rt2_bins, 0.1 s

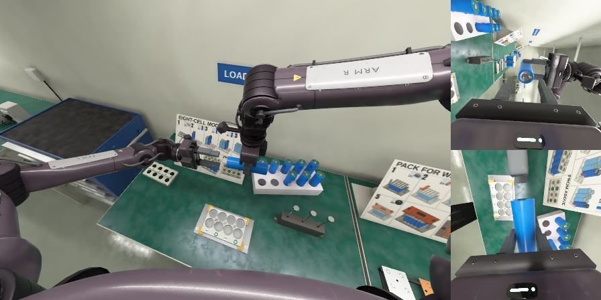R 435 -53 322, 0 0 -100, 99 -17 0, 39. L 455 54 321, -18 -98 0, 0 0 100, 53. Base. Camera 135 5 739, 66 3 -75, 5 -100 0

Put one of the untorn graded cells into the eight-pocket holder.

0 128 128 128 128 128 128 255 127 117 128 129 128 128 133 128 128 128
